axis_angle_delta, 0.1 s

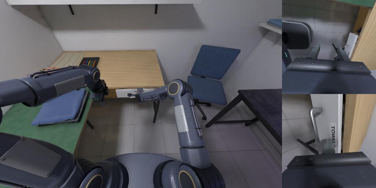R 685 10 744, 75 3 -66, 66 3 75, 0. L 433 217 972, 17 0 -98, 98 3 17, 60. Base. Head 0 49. Camera 51 1 1460, 66 0 -75, 0 -100 0

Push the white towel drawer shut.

right position: 1.4 0.0 0.0; rotation: -0.07 -1.00 -0.06 0.9; gripper: 0.0
left position: 0.0 0.0 0.0
base: 0.0 0.0 0.0
